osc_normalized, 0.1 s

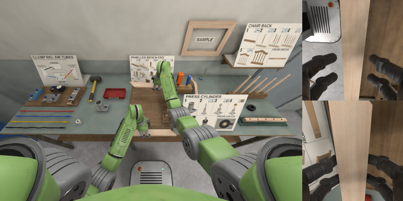R 705 -37 163, 31 15 -94, -95 7 -30, 37, tips 19 -26 146, 18 26 146, -18 26 146, -18 -26 146. L 352 31 81, -3 -21 -98, 100 0 -3, 50, tips 18 33 147, 18 -33 147, -18 -33 147, -18 33 147. Base. Head 0 54. Camera 109 0 779, 58 0 -81, 0 -100 0

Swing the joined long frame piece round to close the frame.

[0.000, 0.000, 0.000, 0.000, 0.000, 0.000, 0.65, 0.000, 0.000, 0.000, 0.000, 0.000, 0.000, 0.000, 0.000, 0.000, 0.000, 0.000, 0.000, -0.003, -0.001, 0.001, 0.000, 0.000, 0.000, 0.20, 0.000, 0.000, 0.000, 0.000, 0.000, 0.000, 0.000, 0.000, 0.000, 0.000, 0.000, 0.000, 0.000, 0.000, 0.000, 0.000, 0.000]
